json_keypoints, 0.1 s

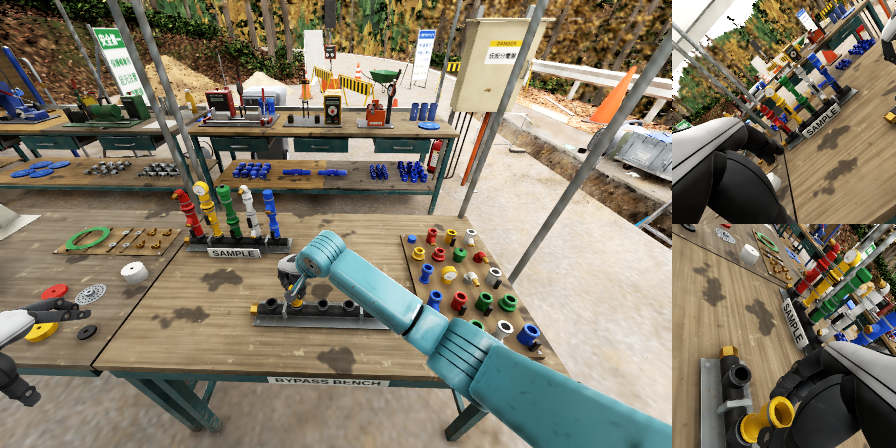R 542 37 97, 0 0 -100, 82 58 0, 26, tips 15 25 124, 24 66 125, 6 66 125. L 373 389 229, 26 -2 -97, -96 10 -26, 96, tips 15 12 123, 21 -106 124, 4 -106 125. Base. Head -8 38. Camera 134 -12 619, 78 -11 -61, -14 -99 0
{"right": {"points": [542.5, 37.4, 216.7, 523.7, 24.0, 96.7, 561.3, 50.4, 96.7], "thumb": [15.4, 25.3, 124.1], "index": [23.9, 66.1, 125.5], "middle": [6.2, 66.3, 125.3]}, "left": {"points": [342.0, 392.3, 344.7, 317.2, 395.3, 213.8, 428.6, 383.7, 243.8], "thumb": [15.2, 12.0, 123.1], "index": [21.2, -105.7, 124.2], "middle": [4.1, -106.2, 125.3]}, "base": [0.0, 0.0, 0.000], "head": [-0.139, 0.661]}

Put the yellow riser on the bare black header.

{"right": {"points": [542.5, 37.4, 214.5, 523.0, 23.5, 94.6, 561.9, 50.9, 94.5], "thumb": [15.5, 24.2, 124.1], "index": [23.8, 67.5, 125.4], "middle": [6.2, 67.8, 125.3]}, "base": [0.0, -0.1, 0.000], "head": [-0.138, 0.661]}
